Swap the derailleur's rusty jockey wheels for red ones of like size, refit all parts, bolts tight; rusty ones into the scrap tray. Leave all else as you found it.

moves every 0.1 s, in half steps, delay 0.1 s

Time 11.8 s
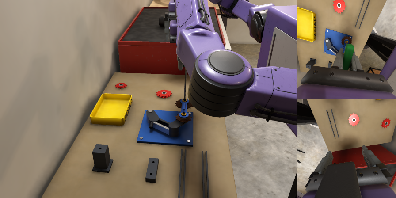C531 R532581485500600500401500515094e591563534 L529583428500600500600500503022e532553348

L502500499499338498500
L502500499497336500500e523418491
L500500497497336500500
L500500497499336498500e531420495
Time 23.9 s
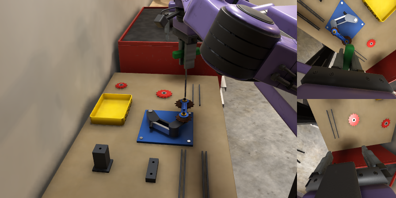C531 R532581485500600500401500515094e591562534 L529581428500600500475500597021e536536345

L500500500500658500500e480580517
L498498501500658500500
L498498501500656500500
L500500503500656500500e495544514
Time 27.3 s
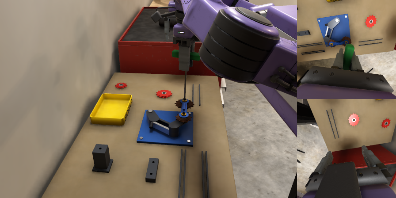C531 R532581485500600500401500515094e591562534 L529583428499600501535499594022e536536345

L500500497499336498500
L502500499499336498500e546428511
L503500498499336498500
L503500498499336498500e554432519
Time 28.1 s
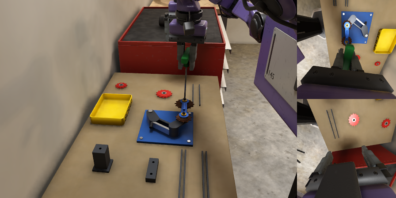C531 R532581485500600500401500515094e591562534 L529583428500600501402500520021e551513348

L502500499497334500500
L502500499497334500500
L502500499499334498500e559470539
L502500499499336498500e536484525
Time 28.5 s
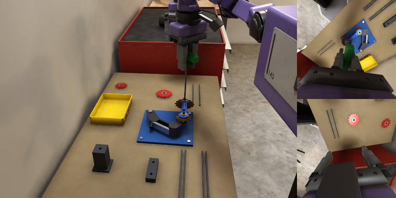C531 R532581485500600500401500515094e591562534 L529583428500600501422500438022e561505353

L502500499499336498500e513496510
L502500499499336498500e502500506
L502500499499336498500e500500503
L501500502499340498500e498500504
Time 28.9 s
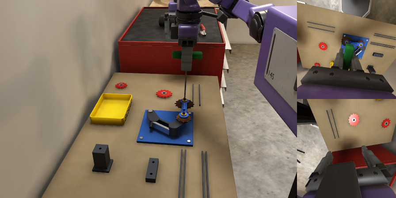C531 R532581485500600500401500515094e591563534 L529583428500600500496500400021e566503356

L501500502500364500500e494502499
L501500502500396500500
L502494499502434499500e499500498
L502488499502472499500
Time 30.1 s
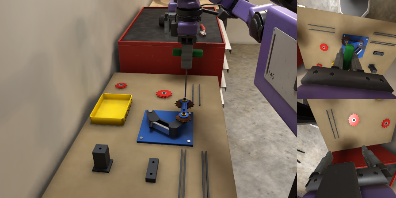C531 R532581485500600500401500515094e591563534 L529581428500600500471500404021e555510350

L499498498500656500500
L499500498500656500500e444566482
L497500500500656500500
L500500500500656500500e450572490
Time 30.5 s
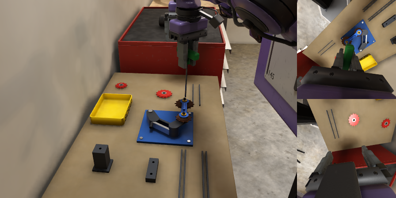C531 R532581485500600500401500515094e591563534 L529581428501600500410500456021e546518346

L500500500500656500500
L500500500500656500500e458576497
L497500500501656502500
L497500500501656502500e465578503
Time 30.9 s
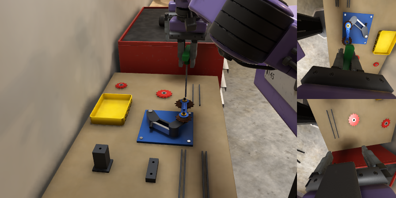C531 R532581485500600500401500515094e591563534 L529581428500600500407501536021e539529345

L497500500501656502500
L500500500500656500500e474578512
L498500501500656500500
L500500503500656500500e483576520
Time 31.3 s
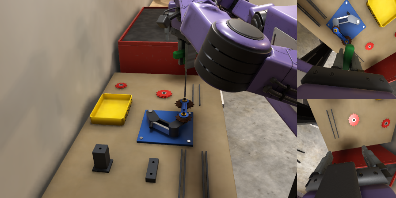C531 R532581485500600500401500515094e591563534 L529581428500600500463500593021e534540345

L498500501500656500500
L500500500500658500500
L500500500500658500500e495540514
L501500502501658502500e498518504
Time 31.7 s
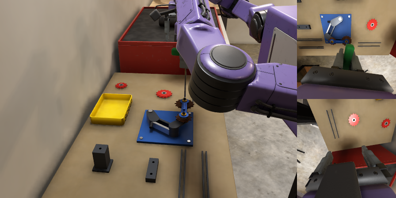C531 R532581485500600500401500515094e591563534 L529581428500600500543500590021e532551348

L501498502500656500500e500502500
L501500502500648500500e500500497
L500498500500610500500
L500500500500566500500
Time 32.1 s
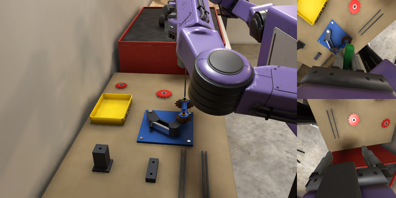C531 R532581485500600500401500515094e591562534 L529581428500600500595500531021e532553349

hold
hold
L502500499500504500500
hold
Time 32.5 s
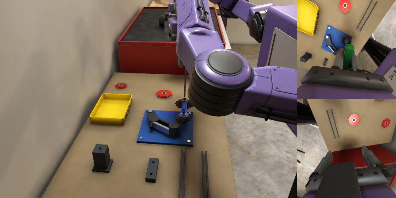C531 R532581485500600500401500515094e591562534 L529581428500600500599500512021e532554349

hold
L500502500
L500504500
L500506500
L502508499
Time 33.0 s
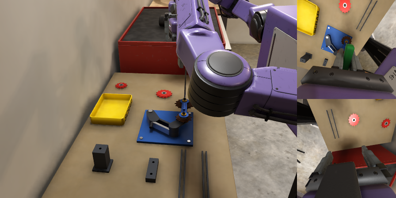C531 R532581485500600500401500515094e591562534 L529581428500600500599500512021e532554349

L502508499
hold
L500504500
hold
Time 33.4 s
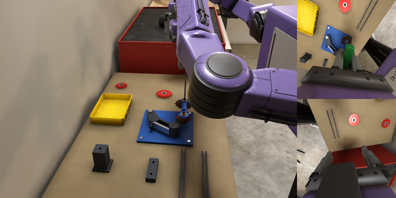C531 R532581485500600500401500515094e591562534 L529582428500600500599500512021e532555349

hold
hold
hold
L500500500502452499500
L500500500502404499500e504458485
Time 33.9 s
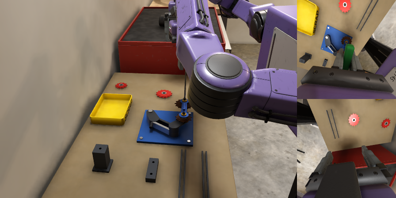C531 R532581485500600500401500515094e591562534 L529583428500600500599500512021e532555349

L500498500502362499500
L502500499500346500500e513428480
L502500499500340500500
L500500497500338500500e522422486
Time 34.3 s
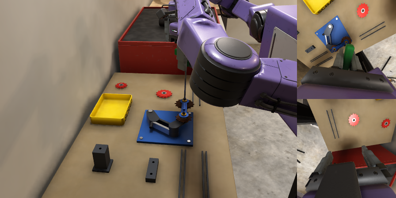C531 R532581485500600500401500515094e591562534 L529583428500600501570500571022e532547347

L500500497499336498500
L500500497499336498500e531422495
L500500497499334498500
L500500497499334498500e538424504
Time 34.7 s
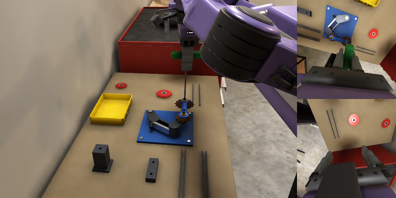C531 R532581485500600500401500515094e591563534 L529583428500600501492499600022e536535345

L500500497499334498500
L502500499499336498500e546428511
L502500499499336498500
L502500499497336500500e555432521
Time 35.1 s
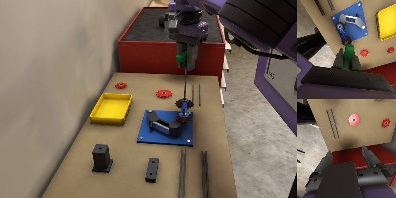C531 R532581485500600500401500515094e591562534 L529583428500600501419499559021e542524345

L502500499497336500500
L502500499497336500500e561438529
L502500499497336500500
L503500498499336498500
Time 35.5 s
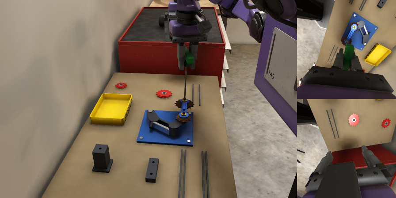C531 R532581485500600500401500515094e591562534 L529583428500600501403500476021e551513348

L503500498499336498500e570454540
L503500498499336498500
L502500499499334498500e552474536
L503500500499334498500e535484527
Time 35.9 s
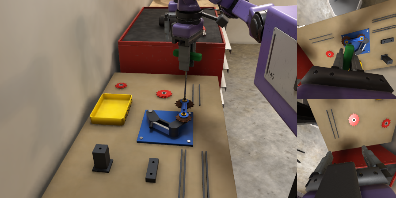C531 R532581485500600500401500515094e591563534 L529583428500600501455501411022e561505353

L501500502499336498500e512494513
L500500500499336498500e501500504
L500500500499336498500e502500506
L500500500500340500500
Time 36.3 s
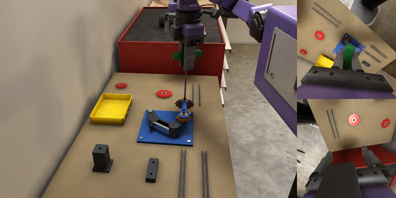C531 R532581485500600500401500515094e591562534 L529583428500600500539500408021e566503357

L500500500500364500500e531490522
L502500499500394500500
L502500499500434500500
hold
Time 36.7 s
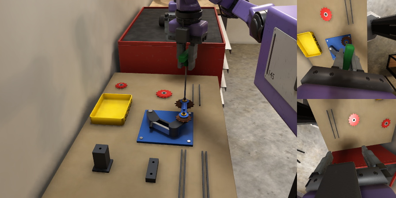C531 R532581485500600500401500515094e591563534 L529583428500600500589500454021e569502359

hold
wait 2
L500500500
hold
L500494500
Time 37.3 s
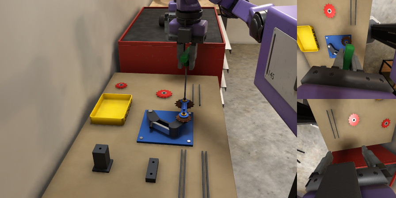C531 R532581485500600500401500515094e591562534 L529583428500600501593500463021e571501360

L502488499500504500500
L502484499500524500500
L500482497500550500500
L500484493500590500500e461510467
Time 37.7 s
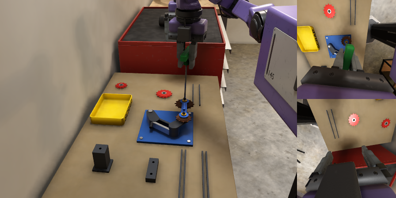C531 R532581485500600500401500515094e591563534 L529581428500600500592500461021e571501360

L497488490500624500500e444518454
L496492485500646500500e432528446
L497496482500656500500e429536445
L497496482500660500500e431542447
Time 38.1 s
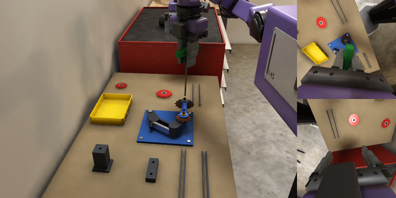C531 R532581485500600500401500515094e591563534 L529579427500600500558500419021e564503354

L497496482500662500500e430548450
L497498482500664500500e433552453
L497500482500664500500e435558456
L496500481500664500500e439562461
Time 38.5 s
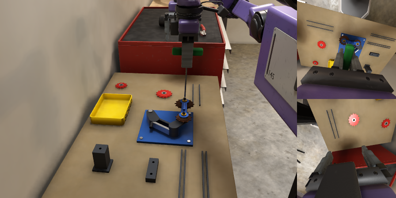C531 R532581485500600500401500515094e591563534 L529579425500600500478500402021e554510346

L496498481500662500500e441566464
L497498482500662500500e445570469
L497498482500662500500e450572473
L497500482500662500500e453576477
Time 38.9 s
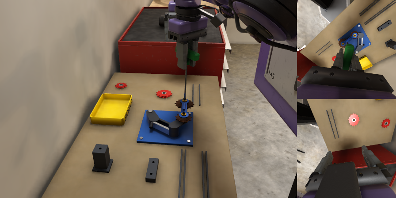C531 R532581485500600500401500515094e591562534 L528579422500600500412500453021e544520340

L497500482500664500500e457578479
L497500482500664500500e461580484
L497498482500664500500e464580489
L497498482500662500500e468580491
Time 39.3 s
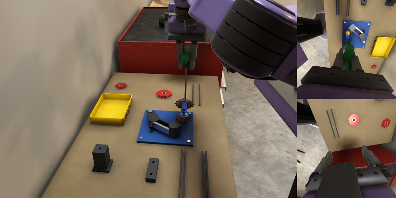C531 R532581485500600500401500515094e591563534 L528579419501600500407501536021e538531336

L497498482501662502500e472580496
L497500482501662502500e476580498
L497500482501664502500e480582500
L497500482500664500500e487562502
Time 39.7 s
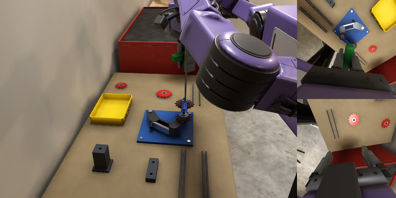C531 R532581485500600500401500515094e591562534 L527579417500600500466500594021e533544335

L497500482500664500500e492544496
L497500482500662500500e497520490
L499498481500662500500e499510486
L499498481500662500500e501500484
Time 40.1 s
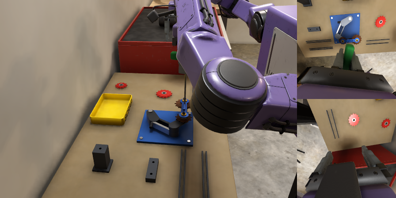C531 R532581485500600500401500515094e591562534 L527579414500600500549500587021e531552335

L499498481500660500500e501500482
L497500482500646500500e501502482
L498500484500622500500e502496483
L498500487500582500500e502496486
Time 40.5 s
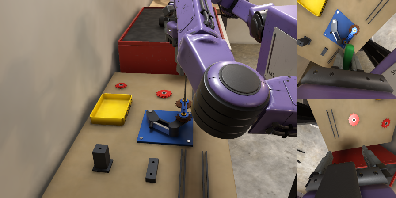C531 R532581485500600500401500515094e591562534 L527578411500600500598500522021e531552332

L500498493500546500500
hold
hold
hold
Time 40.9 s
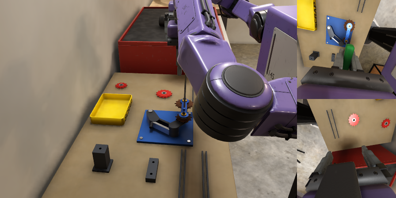C531 R532581485500600500401500515094e591562534 L526578410500600500599500486021e532552331

hold
L500510500
L500520500
L500524500
L500522500
